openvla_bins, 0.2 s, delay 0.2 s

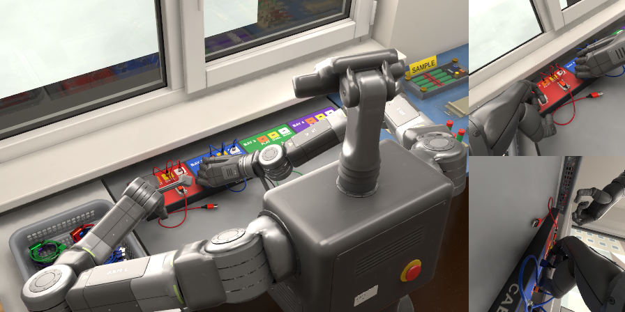R -71 42 1632, -44 -12 89, -86 34 -38, 6, tips 16 32 107, 18 63 108, 6 44 72, -10 41 64, -22 39 58. L -179 124 1503, 20 59 78, 33 71 -62, 14, tips 17 -27 107, 17 -67 108, 6 -43 73, -10 -40 65, -22 -39 59. Base. Camera 1160, 0 -75 -67

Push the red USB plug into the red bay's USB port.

150 132 101 98 145 133 22 127 129 128 128 127 128 128 128 128 128 128 128 128 128 128 141 126 132 125 129 159 42 128 128 128 128 128 128 128 128 128 128 128 128 128 128 128 128 128 128
